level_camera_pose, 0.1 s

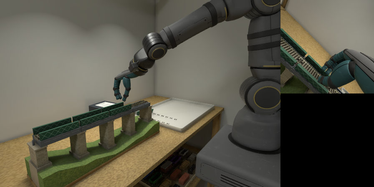R -69 151 597, -13 99 3, -77 -12 63, 14, tips 13 26 104, 18 52 106, 4 53 105. Base. Camera 1181, 0 23 97, 100 1 0
R483538399487599503423488563014t500500500i500500500m500500500 B500500500

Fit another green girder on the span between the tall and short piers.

R485534407489599503424489564014
